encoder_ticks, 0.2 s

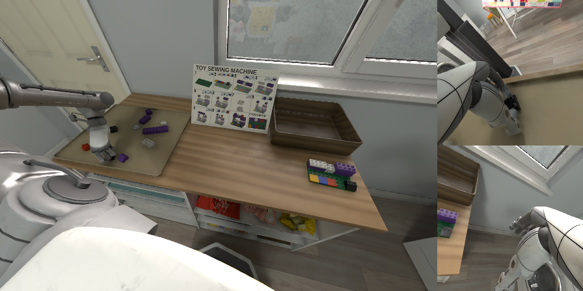R joints 36 124 -37 118 -84 48 -140, 463 -469 248, 0 0 -100, 97 -26 0, 104, tips 9 -10 133, 25 112 135, 7 113 135, -11 113 131. L joints 35 105 -68 97 128 -86 -146, 291 642 10, 0 0 -100, 74 67 0, 13, tips 16 -30 122, 18 -70 123, 7 -47 72, -11 -45 64. Torso joints 638. Base. Head 24 48. Camera 125 32 535, 61 27 -74, 41 -91 0
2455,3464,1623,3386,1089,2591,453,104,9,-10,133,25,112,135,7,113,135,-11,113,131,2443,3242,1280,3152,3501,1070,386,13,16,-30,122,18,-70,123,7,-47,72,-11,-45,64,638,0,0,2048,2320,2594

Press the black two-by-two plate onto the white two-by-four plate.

2455,3464,1624,3386,1089,2591,453,104,9,-10,133,25,112,135,7,113,135,-11,113,131,2443,3242,1280,3152,3501,1070,385,0,17,-37,120,19,-64,121,7,-48,69,-11,-45,63,638,0,0,2048,2320,2594
